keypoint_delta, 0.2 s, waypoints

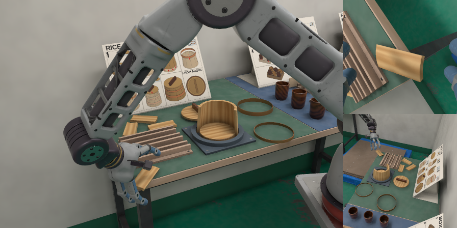R -97 513 693, 36 76 53, -27 64 -73, 115, tips 18 -66 147, 18 65 147, -18 65 146, -18 -65 146. Camera 562, -2 44 90, 100 5 0

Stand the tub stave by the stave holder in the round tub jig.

R491585435486334515523415657m500499501r500500500
